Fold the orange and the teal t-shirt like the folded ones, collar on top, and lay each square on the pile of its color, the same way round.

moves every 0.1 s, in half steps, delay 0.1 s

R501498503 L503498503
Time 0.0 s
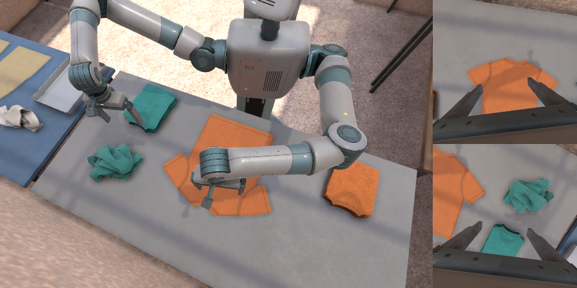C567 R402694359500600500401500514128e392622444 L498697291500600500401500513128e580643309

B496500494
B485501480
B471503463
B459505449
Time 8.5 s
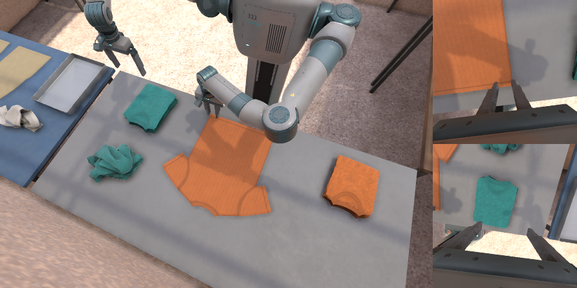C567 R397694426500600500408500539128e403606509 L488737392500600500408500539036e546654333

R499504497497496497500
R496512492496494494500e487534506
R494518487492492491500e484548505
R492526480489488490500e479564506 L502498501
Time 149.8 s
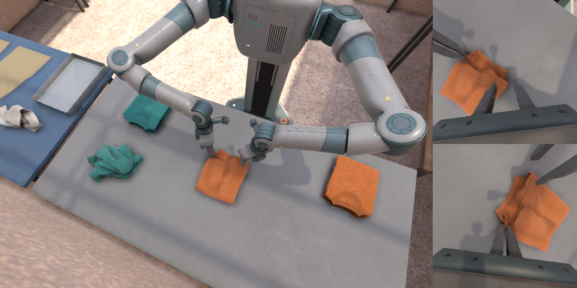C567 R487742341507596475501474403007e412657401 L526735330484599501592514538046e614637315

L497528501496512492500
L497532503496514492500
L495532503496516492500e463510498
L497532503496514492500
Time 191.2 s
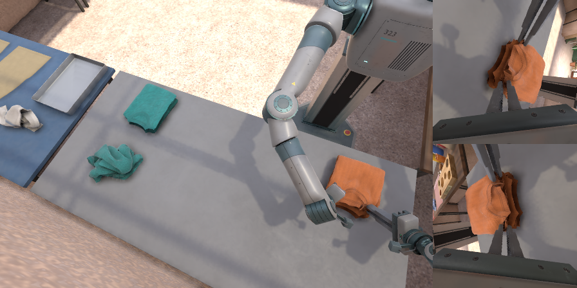C567 R607733298548579539439562450011e549662351 L640733280486579560482438577011e714651288

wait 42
R501498503500500500511 L501498503500500500511
hold
hold
L499498502
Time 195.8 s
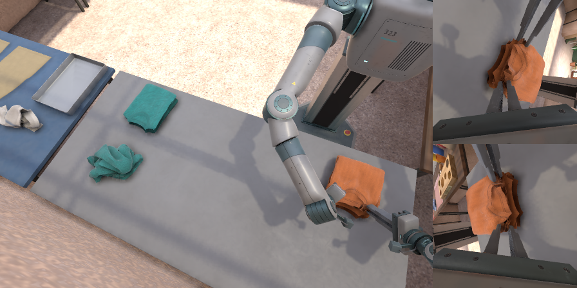C567 R607733297548579539439562451022e549662351 L640733280486579560482438576011e714651288

hold
hold
R499498502 L499498502
R494496498 L502498494
R490496492 L502496488
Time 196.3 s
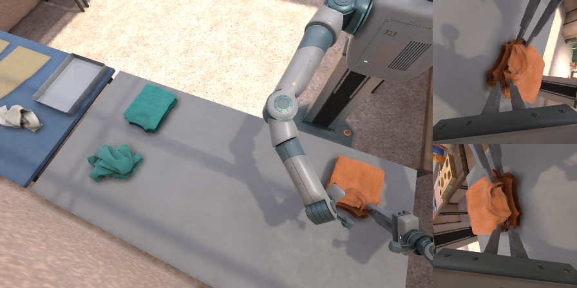C567 R607733297548579539439562451022e549662351 L640733280486579560482438576022e714651288

R485496487 L502496482
R484496484 L501496477
R482496484 L501496477
R482496485 L501496477
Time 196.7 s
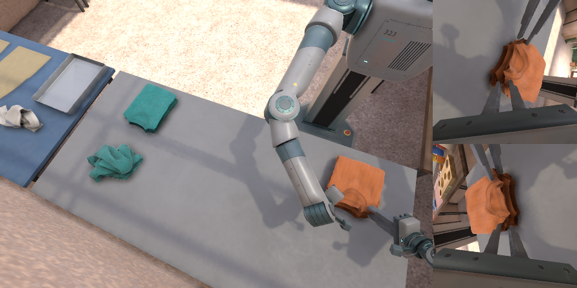C567 R604733295548578539439562451022e551662350 L640733276486579560482438576022e711652288

R484496486 L501496479
R484496486 L501496477
R484498484 L501498477
R484496486497498501506 L503496480498502499506
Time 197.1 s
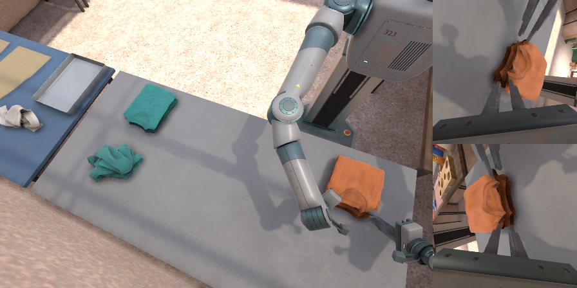C567 R602733292548578539439562451022e554662348 L640732272486579560482438576022e708653289

R487484489491492508500 L503484486488510498500
R491468495484484516507 L501468492477522499506e488458498
R496456499479480520500 L501456496471530499500e494436498
R497450503477476524506e487436500 L501450498467532497505
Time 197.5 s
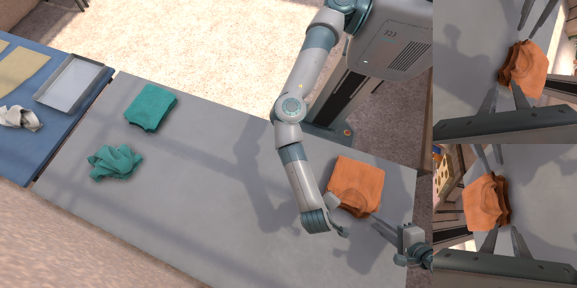C567 R600730290543582537439557445034e553658348 L641730270490582556487443581034e707648288

R497452501477476524500e492436499 L502450501467532497500
R497452503477476524511e491436501 L502450501467532497512
R503454511477478520500 L506454513468530500500
R508454526476480515512 L512456527472526503512
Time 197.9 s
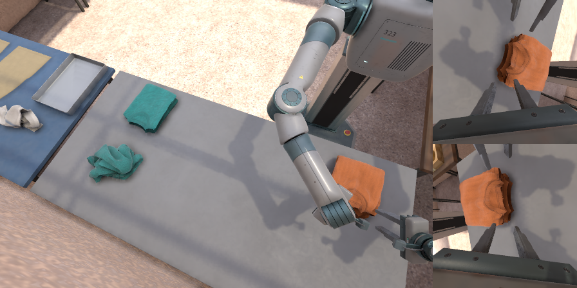C567 R599723290527591531441541431051e550647349 L641723269500591541502459591051e709636289

R515458537477482511500 L518456540475522506500
R516458541478484509512 L520456547478520508512
R517458544480484508500 L522458547478520508500
R518458542480484508511 L520458547480520508511
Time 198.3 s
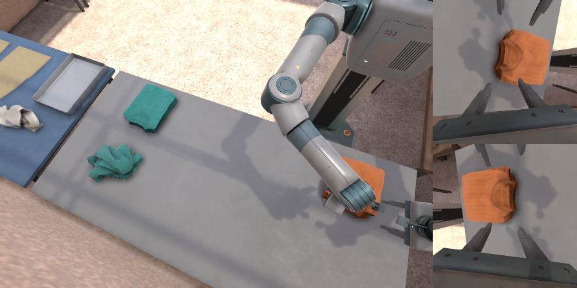C567 R601716295517596521446527421075e544640353 L643716275502596527514473595075e719626290

R516458541480484508500 L520458547478522509500
R518458542478484508512e475456523 L520458547480522510512e548454514
R515458543478484509500 L520458547478520509500
R517460544478484509512 L522458547478520508511
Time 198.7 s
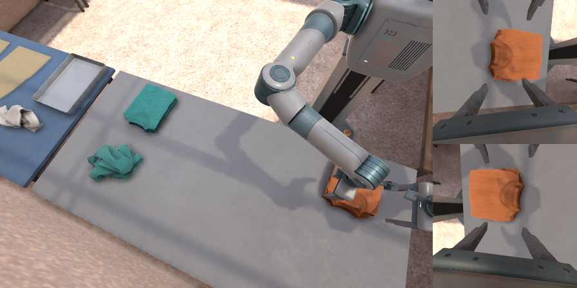C567 R604710301511599511452515414098e539632358 L647710282499599515527485595098e728618292

R515460543480484508500 L522458547478520508500
R514462540480484508500 L520462547481520506500
R511472529 L514472534487514506500
hold
